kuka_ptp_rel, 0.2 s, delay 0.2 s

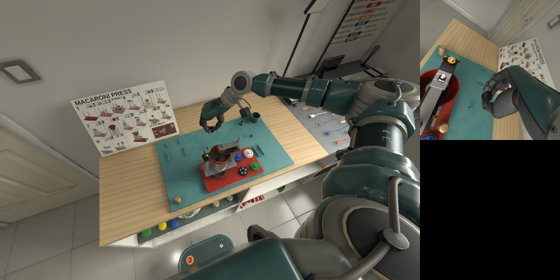R joints 77 63 -92 99 110 -51 -52, 502 -184 247, 1 0 -100, 24 97 0, 13, tips 15 32 124, 24 60 125, 6 60 125, -10 43 56, -22 42 51. Torso joints 854. Base. Camera 121 -31 764, 53 -20 -83, -36 -93 0

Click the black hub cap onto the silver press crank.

PTP_REL {A1 0.69, A2 4.66, A3 1.39, A4 7.01, A5 -0.16, A6 -1.56, A7 1.64}
GRIP(0.0)
